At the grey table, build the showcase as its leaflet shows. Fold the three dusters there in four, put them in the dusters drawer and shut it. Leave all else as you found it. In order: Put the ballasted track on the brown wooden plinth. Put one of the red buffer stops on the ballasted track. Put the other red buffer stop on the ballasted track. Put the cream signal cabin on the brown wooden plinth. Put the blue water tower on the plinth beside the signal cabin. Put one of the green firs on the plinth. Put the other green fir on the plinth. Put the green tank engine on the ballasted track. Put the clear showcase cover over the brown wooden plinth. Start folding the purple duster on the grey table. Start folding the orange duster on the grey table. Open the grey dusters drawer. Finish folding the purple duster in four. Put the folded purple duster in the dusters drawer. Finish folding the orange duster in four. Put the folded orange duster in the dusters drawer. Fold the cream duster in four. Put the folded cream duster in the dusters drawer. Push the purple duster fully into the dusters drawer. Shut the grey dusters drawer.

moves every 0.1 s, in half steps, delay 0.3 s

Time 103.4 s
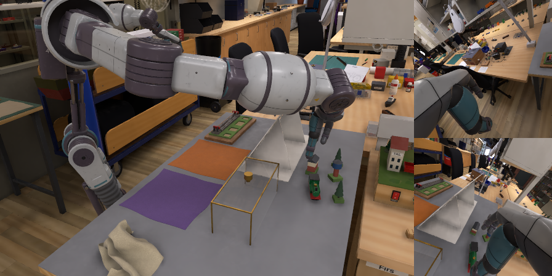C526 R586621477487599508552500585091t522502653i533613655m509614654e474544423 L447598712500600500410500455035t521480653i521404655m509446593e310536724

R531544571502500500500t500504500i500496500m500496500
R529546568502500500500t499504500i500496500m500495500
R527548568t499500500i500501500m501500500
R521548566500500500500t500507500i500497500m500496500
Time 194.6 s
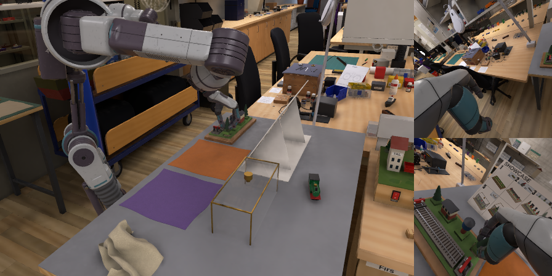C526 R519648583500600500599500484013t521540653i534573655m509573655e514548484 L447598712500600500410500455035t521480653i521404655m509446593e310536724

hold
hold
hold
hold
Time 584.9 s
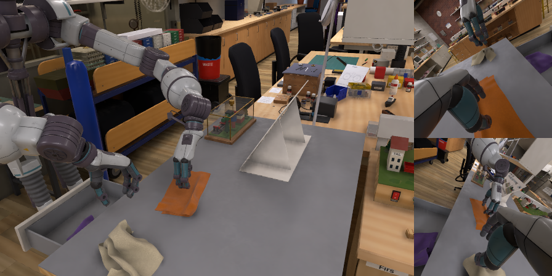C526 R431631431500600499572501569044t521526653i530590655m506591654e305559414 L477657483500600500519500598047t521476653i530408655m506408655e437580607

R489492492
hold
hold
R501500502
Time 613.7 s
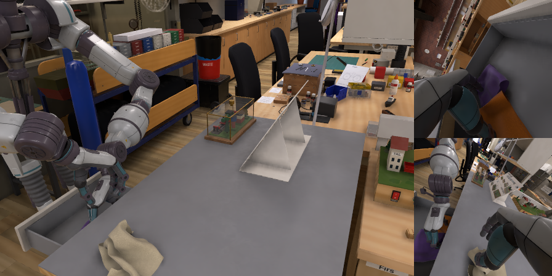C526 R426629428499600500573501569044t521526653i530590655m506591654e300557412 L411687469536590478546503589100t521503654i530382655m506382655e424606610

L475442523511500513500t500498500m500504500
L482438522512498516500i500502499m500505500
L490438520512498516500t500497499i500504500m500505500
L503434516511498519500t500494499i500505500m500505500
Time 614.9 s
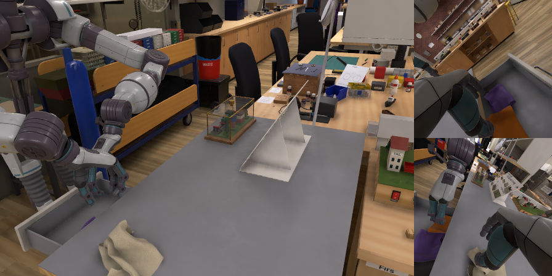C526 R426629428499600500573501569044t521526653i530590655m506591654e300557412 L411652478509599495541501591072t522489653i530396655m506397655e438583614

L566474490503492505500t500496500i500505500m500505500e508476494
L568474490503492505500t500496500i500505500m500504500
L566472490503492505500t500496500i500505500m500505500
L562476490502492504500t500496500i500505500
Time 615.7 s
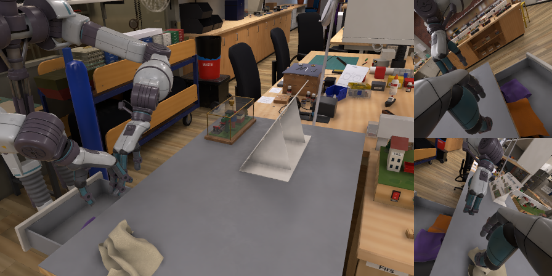C526 R426629428499600500573501569044t521526653i530590655m506591654e300557412 L437640475500600500531500595049t522478653i530409655m506409655e440576611

L506498499500498500500t500495499i500505499m500502499
L500500500t500498500i500501500m499500500
Li500499500m500499500
R499500498 L499500498t500501501i500497501
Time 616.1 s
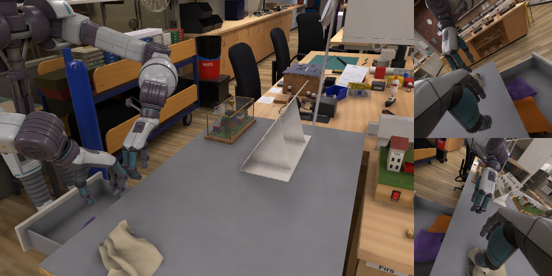C526 R426629428499600500573501569044t521526653i530590655m506591654e300557412 L441638474500600500529500596042t522474653i530412654m506411654e441575610

R492500493 L499502489500498500500i500498500
R484500485500502500500 L498504477500496500500
R475498476 L495506462500494500500e496494464
R470498470500504500500 L494506450500490500500
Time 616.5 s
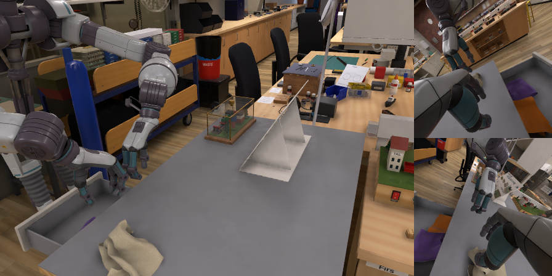C526 R425629428499600500573501569044t521526653i530590655m506591654e299557412 L441638474500600500528500596044t522475653i530410655m506410654e440575609

R465498464502504499500 L494506441500488500500
R462502463502504499500 L492510437500488500500
R460500462500506500500 L494510436499488498500
R462496463 L496508436499488498500
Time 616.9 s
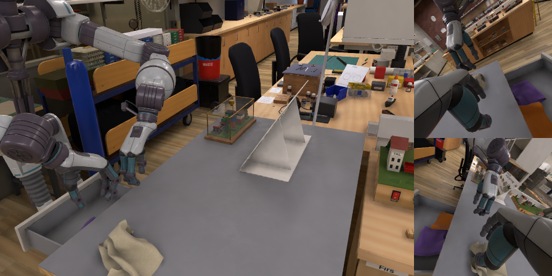C526 R419629421500600500575500567044t521526653i530590655m506591654e293556411 L439640463499600500521500598045t522475654i530410654m506409654e439574601

R461498461500504500500 L495510438499488498500
R460502463500504500500 L492516442499488498500
R460506462500508500500e463488498 L491526444499488498500e479504448
R461506465500508500500e466486498 L490532447499488498500e479506450
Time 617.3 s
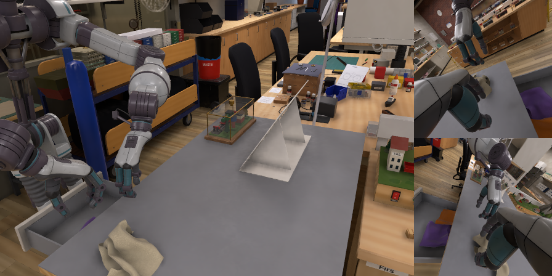C526 R412628414500600500576500564044t521526653i530590655m506591654e286555411 L439642451499600500514500599045t522475654i530410654m506409654e435575588

R463508464500508500500 L491534453499488498500e476510454
R467510472500506500500 L489534459499490498500e477514460
R473506475500506500500 L491528467499492498500e480510467
R479504484 L492522475
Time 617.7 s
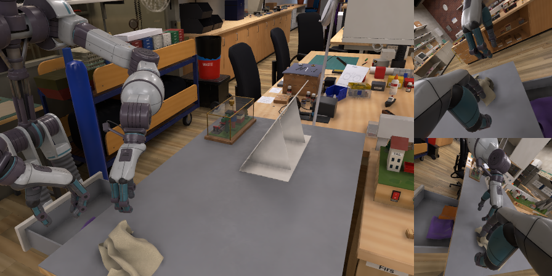C526 R403630406500600500580500560044t521526653i530590655m506591654e278553410 L436648439500600501505499600045t522475654i530409654m506409654e430577577

R489500490500502500500 L498510487499496498500
hold
hold
hold
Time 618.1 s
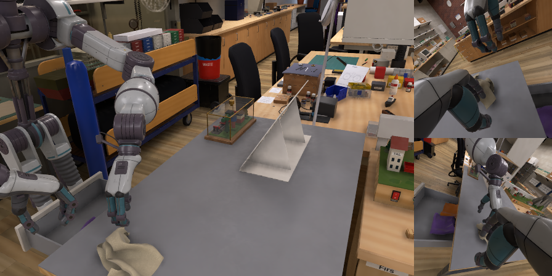C526 R399631403500600500582500558044t521526653i530590655m506591654e274552411 L435652435500600500501500600045t522475654i530409654m506409654e427578572

hold
hold
hold
R502498499
hold
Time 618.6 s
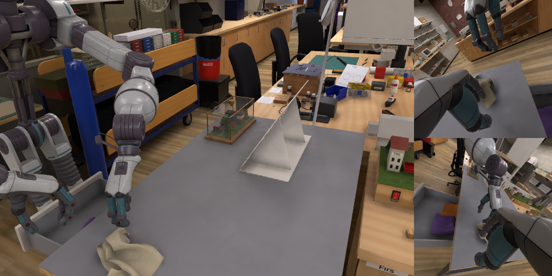C526 R399631403500600500582500558044t521526653i530590655m506591654e274552411 L435652435501600500501500600045t522475654i530409654m506409654e427578572

hold
hold
L499504498
L499510498
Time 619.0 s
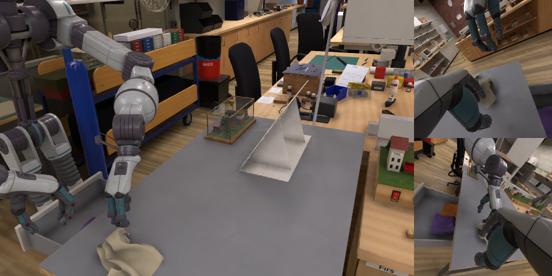C526 R399630403500600500582500558044t521526653i530590655m506591654e275552411 L435652435501600500501500600045t522475654i530409654m506409654e427578572

L499516498
L499518498499500503500
L498520496
L498524496
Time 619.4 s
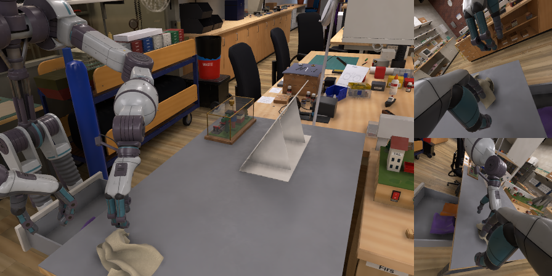C526 R399630403500600500582500558044t521526653i530590655m506591654e275552411 L435654435501600500501500600045t522475654i530409654m506409654e426579572

L499524498
L499520498
L499514498
L499512498
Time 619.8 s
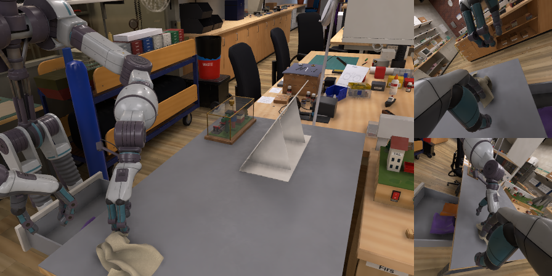C526 R399630403500600500582500558044t521526653i530590655m506591654e275552411 L435659434499600500501500600045t522475654i530409654m506409654e424582571

hold
hold
hold
hold
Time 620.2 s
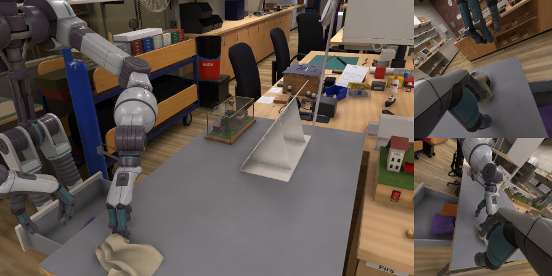C526 R399630403500600500582500558044t521526653i530590655m506591654e275552411 L435661434499600500501500600045t522475654i530409654m506409654e423583570

hold
L500506500
L500510500
L497512499
L499508498
L500508500
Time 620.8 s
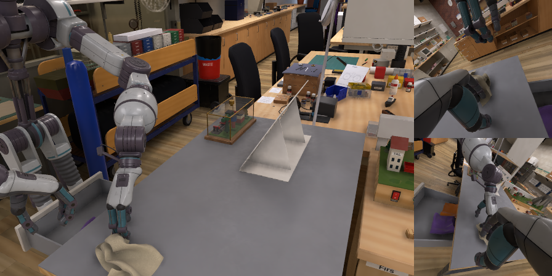C526 R399630403500600500582500558044t521526653i530590655m506591654e275552411 L435662434499600500501500600045t522475654i530409654m506409654e423584570

hold
L501506502
L500504500
Li500500501
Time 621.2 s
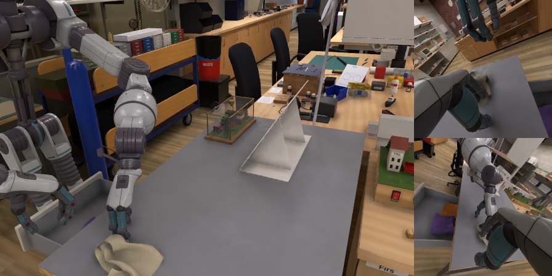C526 R399630403500600500582500558044t521526653i530590655m506591654e275552411 L435662434499600499501501600044t521474654i530410654m506410654e423584570

hold
hold
hold
L501506502i501499500
L502506504
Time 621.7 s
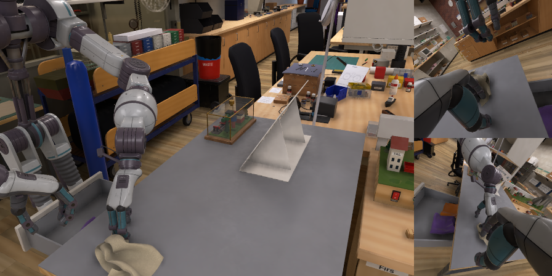C526 R399630403500600500582500558044t521526653i530590655m506591654e275552411 L435662434499600499501501600044t522475654i529411655m506410654e423584570

L503504510i501498500
L505504515
L508504521
R500498500 L511504528i500501500
L514506533i499502500
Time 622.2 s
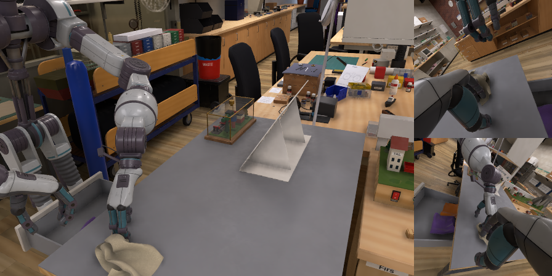C526 R399630403500600500582500558044t521526653i530590655m506591654e275552411 L435662435499600499501501600045t522475654i530408655m506410654e424584571

L515506537
L517504541i499503500
L518506542
L518506542i500503500
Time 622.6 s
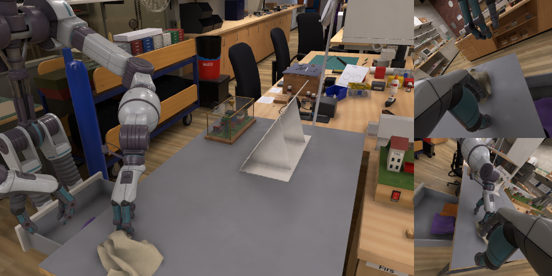C526 R399630403500600500582500558044t521526653i530590655m506591654e274552411 L437662441499600499501501600045t522475654i530408655m506410654e426585578

L516506543
L517506545i500503499
L517506545
L517506545
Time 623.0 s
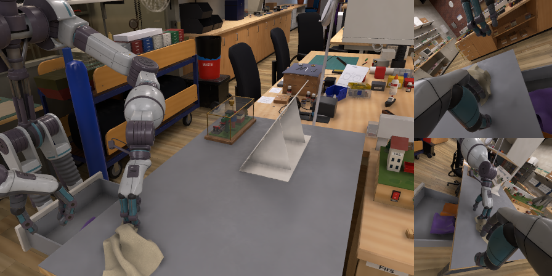C526 R399630403500600500582500558044t521526653i530590655m506591654e274552411 L440662450500600499501501600045t522475654i530409655m506410654e430586586

L517506545
L517506545
L518506547t499502500
L515506546
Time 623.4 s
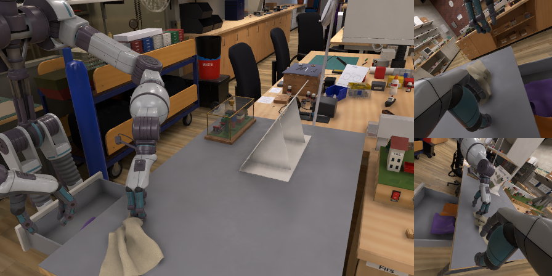C526 R399630403500600500582500558044t521526653i530590655m506591654e274552411 L443662458500600499501501600042t522473653i530411654m506410654e432586594

L516506543i500499501
L515506541
L515506537t499502500
L514508533t500501500
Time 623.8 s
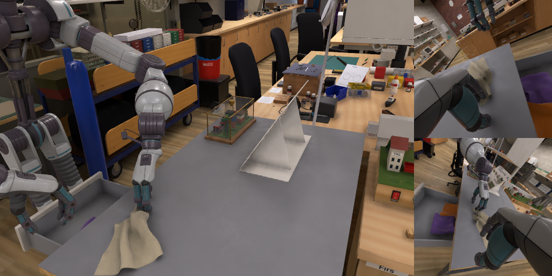C526 R399630403500600500582500558044t521526653i530590655m506591654e274552411 L446662466499600499501501600043t522474653i530411654m506410654e434587603

L510506526t500499500
L509506523t500499500
L507506514
Li500502499
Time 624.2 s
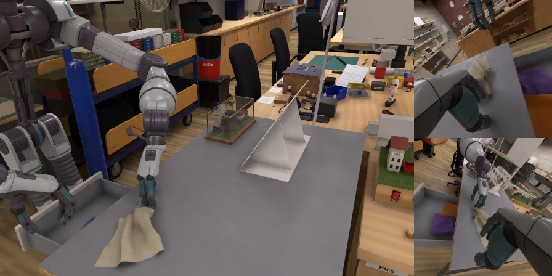C526 R399630403500600500582500558044t521526653i530590655m506591654e274552411 L448662472499600499501501600045t521475653i530409655m506410654e435587609

Li500503499
hold
hold
hold
L505506502
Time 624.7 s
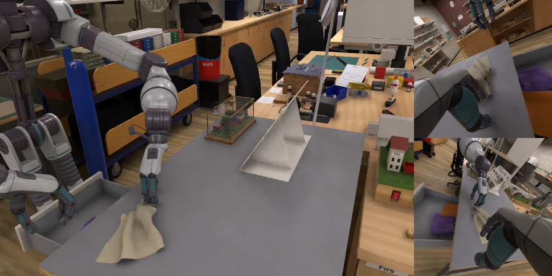C526 R399630403500600500582500558044t521526653i530590655m506591654e274552411 L449662474499600499501501600044t521474653i530410654m506410654e435587610

L509506500
L517506499
L522504496i500500501
L529504495i500499501
L532506493
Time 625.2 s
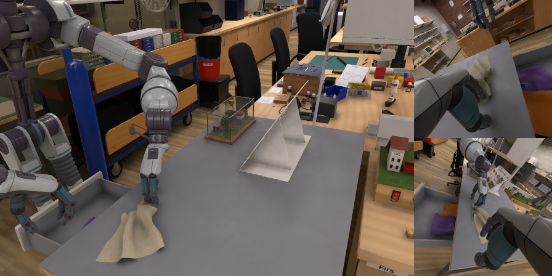C526 R399630403500600500582500558044t521526653i530590655m506591654e274552411 L450662474499600499501501600043t522474653i530411654m506410654e435587609

L537506494i500498500
L539506493i500497500
L540506492
L542504491
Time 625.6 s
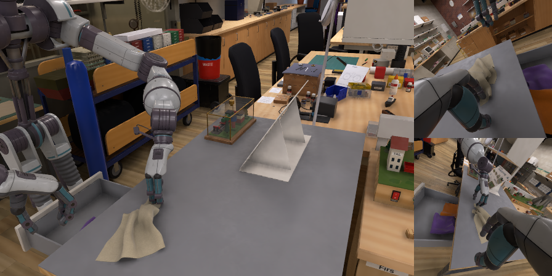C526 R399630403500600500582500558044t521526653i530590655m506591654e274552411 L456662472499600499501501600043t521474653i530412655m506410654e435587607

L543504493
L543506493i500498500
L540506492
L540504492
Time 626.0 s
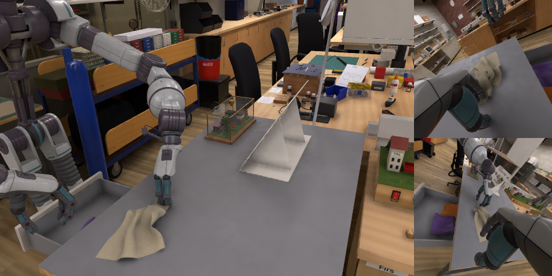C526 R399630403500600500582500558044t521526653i530590655m506591654e274552411 L464662471499600499501501600044t521474653i530410654m506410654e434586602

L541504494i500499501
L540506492
L539506493
L535506494i499500500
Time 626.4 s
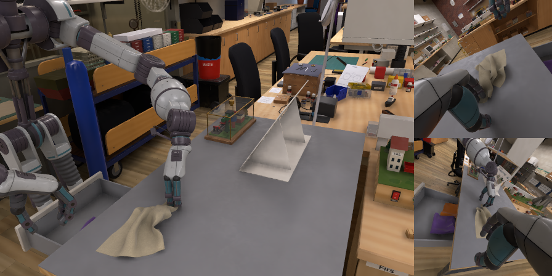C526 R399630403500600500582500558044t521526653i530590655m506591654e274552411 L471662469499600500501500600045t521474653i530409654m506410654e433586597

L531506494502500499500
L527506496
L521506497
L517506499
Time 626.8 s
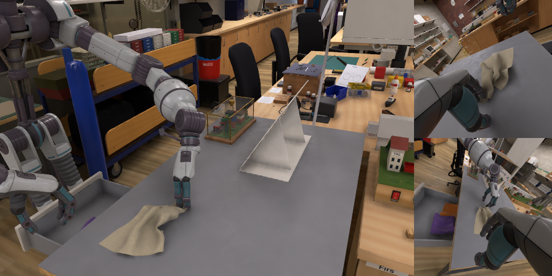C526 R399630403500600500582500558044t521526653i530590655m506591654e274552411 L478662467499600499501501600044t521474653i530409655m506410654e432585591

hold
hold
hold
R512504503t500501500i500499500m500499500 L503502501
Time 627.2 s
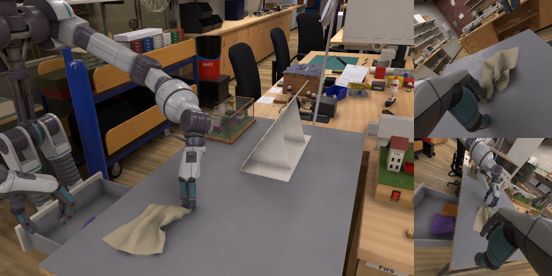C526 R399630403500600500582500558044t521526653i530590655m506591654e274552411 L482662467499600499501501600044t521474653i530410655m506410654e431584588

R528506507t500503500i500498500 L503496501
R543508511500498500500t501510498i500493499m500497499 L503488501
R554510512t500503500i500497500m500498500 L502482499
R561512517500498500500t500503500i500496500m500496500 L500478500i501501500
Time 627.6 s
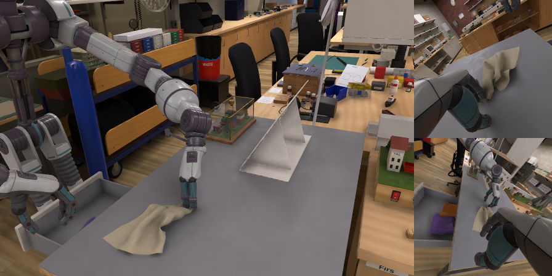C526 R401631404500600500581500558043t521526653i530590655m506590654e277553411 L482662467499600500501500600044t521474653i529409655m506410654e431584588

R564514518500498500500t499501501i500497501 L496478502
R566514517500498500500t500503500i500495500m500496500 L494480501
R568514516500498500500t500504500i500495500m500496500e568512508 L491486500
R569516518t500504500i500495500m500496501 L484492499500502500500
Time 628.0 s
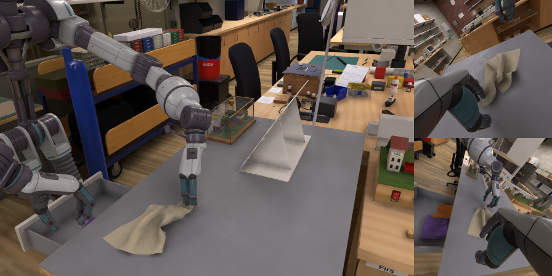C526 R415633407500600501580500559032t522532653i530584655m506586654e288557411 L482657467500600500501500600044t521474653i530410655m506410654e433583590

R567516519497498499500t500504500m500496500 L479496499
R564518523t500503500m500495500 L475496499500502500500
R561520526499498498500t500503499i500496499m500499499 L473500500
R560522529500498500500t499500500i500499500m500499500 L476500500500502500500
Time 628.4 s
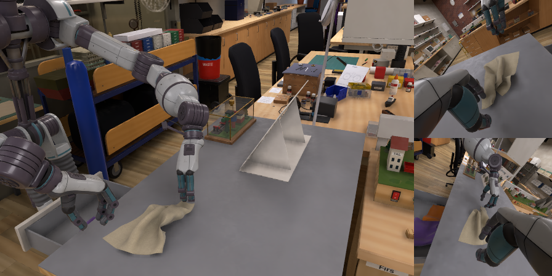C526 R427636410500600501580500560023t522536653i530578655m506581655e302560413 L479655467500600500502500600044t521474653i530410655m506410654e434582592

R559526527i500499500 L475500499
R561524526500498500500t500503499i500497499m500498500e561512522 L475498499500502500500e504496509
R559524527499498498500t500501500i500499500m500499500 L475498499
R560524529t500499500m500501500 L476498500500502500500
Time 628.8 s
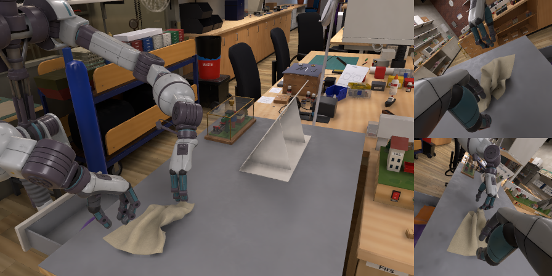C526 R441641416499600501579500561020t521538653i530576655m506579654e315564417 L473655466500600500503500600044t521474653i530410655m506410654e434583595

R559528530498498501500t500503500i500498500m500499500 L473502500
R560526529t500500501i500501500 L476506500
R561522526499498498500t500501500i500499500m499500500 L479504499500502500500
R551530522t500505499i500497499m500498500 L480508501
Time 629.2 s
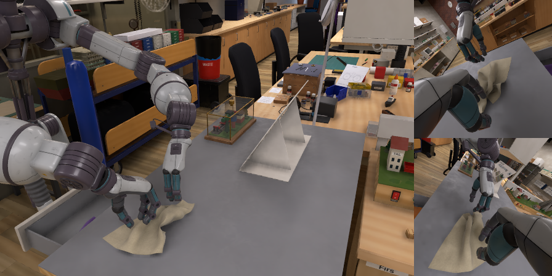C526 R454646422499600501578500563016t521540653i530574654m506578654e328567423 L468655466500600500504500600044t521474653i530410655m506410654e435583597

R539538517t500501500i500501500m500499500 L480512501
R528536511t500501500i500501500m501500500e536512525 L487510500
R519528507t500498501m500499501 L491506500
R510516502i500501500m500499500 L496504500
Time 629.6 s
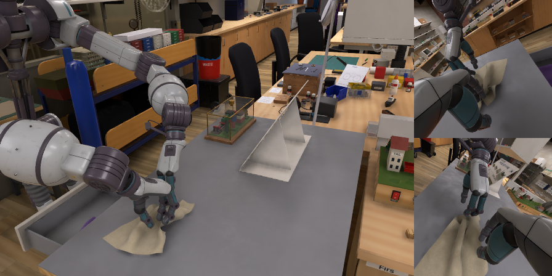C526 R464653426500600501577500563013t522542653i530574654m506577654e340571430 L464657466501600500505500600044t521474653i530410655m506410654e434584598

hold
hold
hold
hold
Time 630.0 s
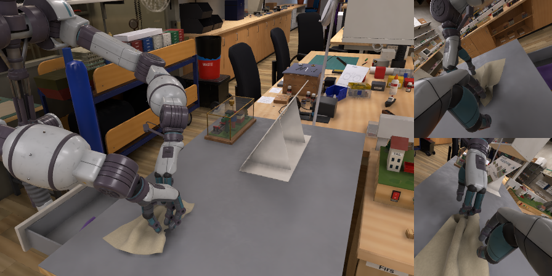C526 R466656427500600501578500563014t521541653i530575654m506576654e343572432 L463658467500600500505500600044t521474653i530410655m506410654e434585598

hold
hold
hold
R498502501 L499502498
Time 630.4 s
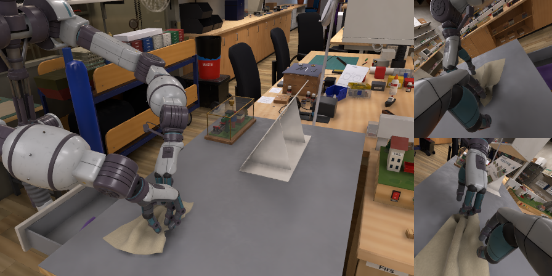C526 R466656427500600500578500563014t521540653i530575654m506576654e343572432 L463657466500600500505500600044t521474653i530410655m506410654e434585598

R498506501 L499506498
R497510499 L498508501
R498512501 L500510500
R496512502498498501500 L500510500
R496512502 L500512500
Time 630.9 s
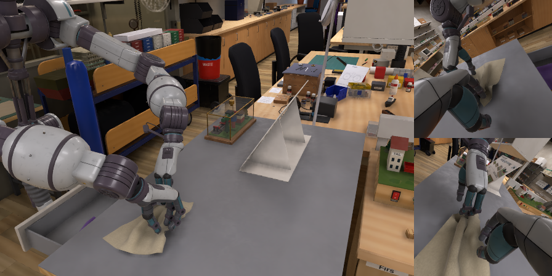C526 R465656427500600500578500563014t521540653i530575654m506576654e343573432 L463658466500600500505500600044t521474653i530410655m506410654e434585598

R497510499 L501510502
R498508501 L500506500
hold
hold
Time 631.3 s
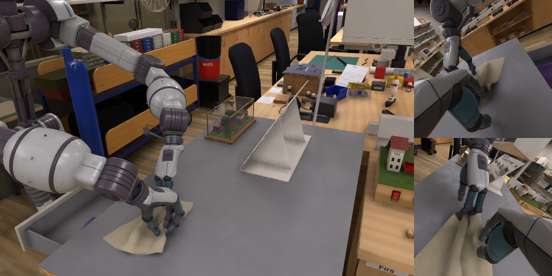C526 R465659427500600500577500564014t521540653i530575654m506576654e343574433 L463661466500600500505500600044t521474653i530410655m506410654e433586598

hold
R500504500 L500504500
R500508500 L500508500
R500512500 L500512500
R502510499 L500510500
